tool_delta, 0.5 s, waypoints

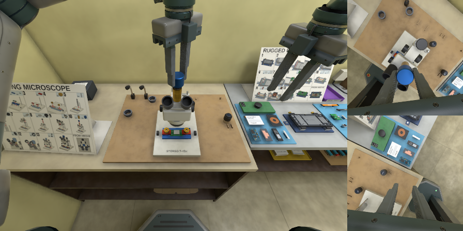R 322 261 333, 0 100 0, 30 0 -95, 39. L 12 245 380, 0 100 0, 71 0 70, 43. Base. Head 0 48. Camera 561, 0 74 67, 100 0 0

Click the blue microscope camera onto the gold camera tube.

R500500500 L500500515500500500488 B500500500 E499500
